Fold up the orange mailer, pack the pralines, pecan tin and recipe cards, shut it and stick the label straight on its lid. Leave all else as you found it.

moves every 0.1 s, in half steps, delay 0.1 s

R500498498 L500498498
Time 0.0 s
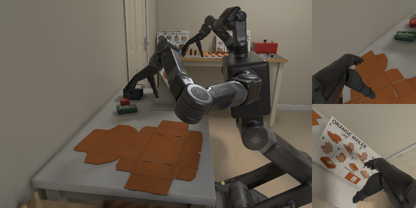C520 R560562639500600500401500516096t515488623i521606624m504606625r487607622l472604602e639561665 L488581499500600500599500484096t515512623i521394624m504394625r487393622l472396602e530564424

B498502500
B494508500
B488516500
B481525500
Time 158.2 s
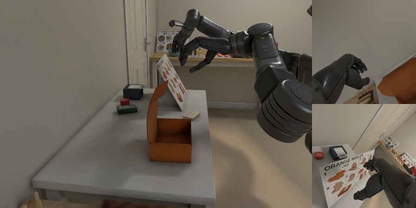C520 R534552596496600505469494595088t515495624i521598626m504598626r488599622l473598605e615541571 L528538444438577513575563483021t515472624i521435625m504435625r487434622l473433609e567545359

R513502494491502493500e495500497
hold
hold
hold
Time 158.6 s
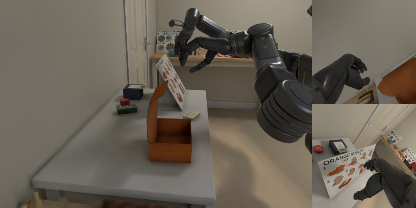C520 R536554595500600499470501595088t515495624i521598626m504598626r488599622l473598605e614541571 L528539444438577513575563483021t515472624i521435625m504435625r487434622l473433609e567545359

hold
B505497500
B515490500
B527482499
B537475499
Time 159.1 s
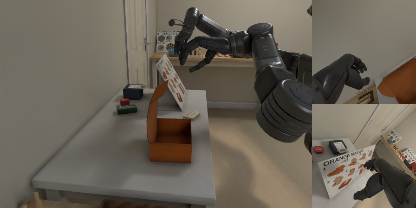C520 R534552596499600500470500595088t515495624i521598626m504598626r488599622l473598605e610541575 L526538446438577513575564483021t515472624i521435625m504435625r487434622l473433609e563545364

B546470498
B552466498
B555465498
B554465499
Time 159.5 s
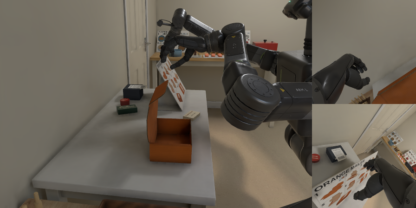C520 R517554614500600500470500596088t515495624i521598626m504598626r488599622l473598605e592541592 L508539463438577513575563482021t515472624i521435625m504435625r487434622l473433609e544545381

B552466499
B545470499
B537476499
B528482499
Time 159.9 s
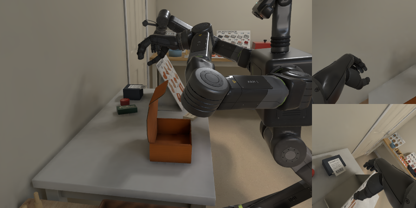C520 R499554631500600499471501596088t515495624i521598626m504598626r488599622l473598605e576541608 L490539481438578513575563482021t515472624i521435625m504435625r487434622l473433609e527545396

B516490499
hold
hold
hold
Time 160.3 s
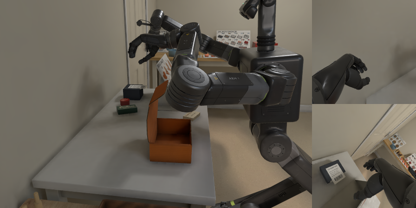C520 R494554636500600500471500596088t515495624i521598626m504598626r488599622l473598605e573541611 L485539485438577514575563482021t515472624i521435625m504435625r487434622l473433609e524545399

hold
hold
hold
hold
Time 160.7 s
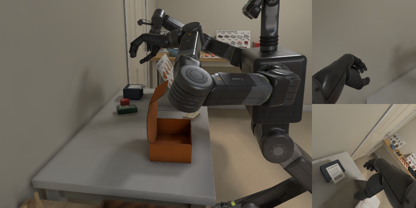C520 R494554635500600500471500596088t515495624i521598626m504598626r488599622l473598605e573541611 L485539485438577513575563482021t515472624i521435625m504435625r487434622l473433609e523545400

hold
R480514465501504504500 L503498495
R455534434501506506500
R437550411501506508500
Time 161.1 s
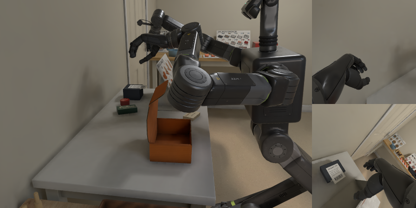C520 R492555632499600500472500596088t515495624i521598626m504598626r488599622l473599605e570542609 L485538485438577514575564482021t515472624i521435625m504435625r487434622l473433609e523545400

R437546411503506508500
R439544413503506506500
R441542412501504504500
R443544412501504504500e447512450
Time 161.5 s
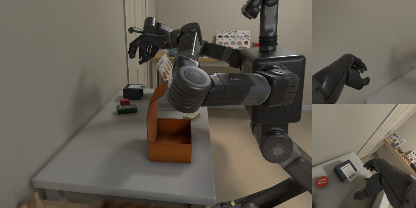C520 R479565616495600501476497597088t515495624i521598626m504598626r488599622l473599605e560547602 L485539485438577514575563482021t515472624i521435625m504435625r487434622l473433609e523545400

R443546410e449510445
R443550412
R445552412
R448556415
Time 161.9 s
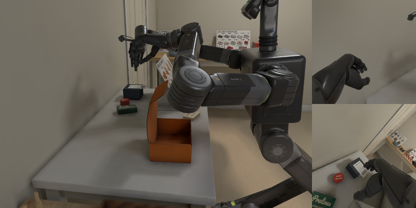C520 R468575599493600502478497597088t515495624i521598626m504598626r488599622l473599605e550549591 L485539485438577514575563482021t515472624i521435625m504435625r487434622l473433609e523545400

R452564417500498500500
R457572424500498498500
R465582431499496496500
R475592443499496496500
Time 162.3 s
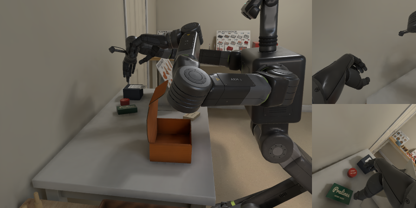C520 R458588584495600501477497597088t515495624i521598626m504598626r488599622l473599605e542555578 L485539485438577514575563482021t515472624i521435625m504435625r487434622l473433609e523545400

R487600458499494496500
R502608477499494494500e498548486
R513604490499492494500e504546499
R514570500
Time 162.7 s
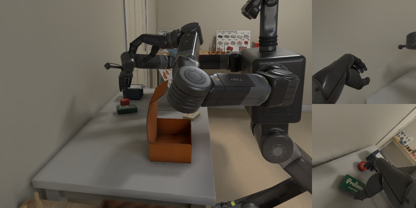C520 R456608577499600501473499596088t515495624i521598626m504598626r488599622l473599605e541564574 L485539484438577514575563482021t515472624i521435625m504435625r487434622l473433609e523545400

R508528501498498498500
hold
hold
hold
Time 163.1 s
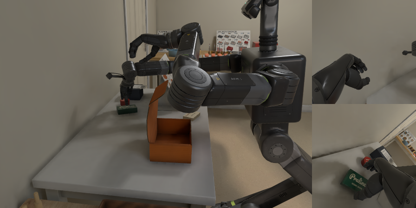C520 R457614577500600500471500596088t515495624i521598626m504598626r488599622l473599605e542566574 L485539485438577514575563482021t515472624i521435625m504435625r487434622l473433609e523545400

hold
hold
L502496502
R502496502
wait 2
R502498500
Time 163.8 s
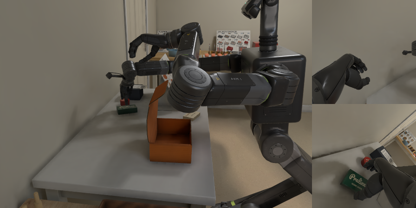C520 R457614577500600500471500596088t515495624i521598626m504598626r488599622l473599605e542566574 L485539485438577514575563482021t515472624i521435625m504435625r487434622l473433609e523545400

hold
R504514497t500506500i500496500m500496500r500496500l500496502
R509542492500498500500
R511556492i500496500m500496500
R507544495t500505500i500496500m500495500r500496500l500496502
R502526500t500506500i500496500r500496500l500496502
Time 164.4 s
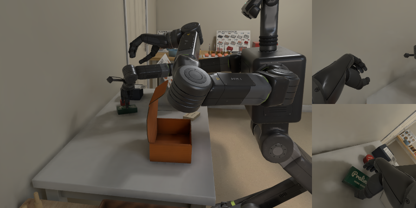C520 R458622576500600500471500596078t515501624i521594626m504594626r488595622l473595607e542570574 L485539485438577514575563482021t515472624i521435625m504435625r487434622l473433609e523545400

R502520500i500496500m500495500r500496500
R504516499t500505500i500496500m500495500r500496500l500496501
R502508500t500505500i500496500m500495500r500496500l500495500
R502500500t500505500i500496500m500495500r500496500l499497500
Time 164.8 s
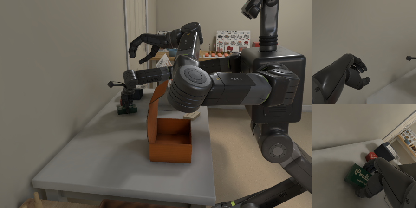C520 R458626576500600500471500596066t515507624i521589626m504588626r488590622l473587610e543572574 L485539485438577514575563482021t515472624i521435625m504435625r487434622l473433609e523545400

R502498500t500505500i500496500m500495500r500496500l499500499
Rt500504500i500496500m500495500r500496500l499503498
Rt500504500i500495500m500495500r500496500l499503498
Rt500499500i500496500m500495500r500495500l499503498
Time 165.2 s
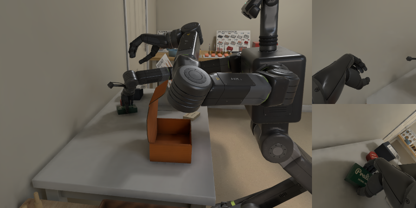C520 R458626576500600500471500596057t515511624i521584626m504582626r488585622l473582611e543572574 L485539485438577514575563482021t515472624i521435625m504435625r487434622l473433609e523545400

Ri500495500m500500499r500495500l499508498
Rt500505500i500499500m500499499r500493500
Rt500515499i500496499m500498499
Rt501522497i499493499m500495499r500498499l500502499
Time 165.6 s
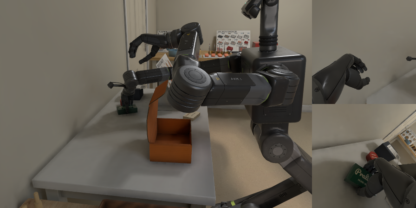C520 R458626576500600500471500596056t515510624i521581626m504581625r488580622l473589609e543572574 L485539485438577514575563482021t515472624i521435625m504435625r487434622l473433609e523545400

Rt501522497i499491499m500494499r500497499
Rt500522497i500490499m500493499l500499500
Rt500521497i500489499r500497500l500498501
hold
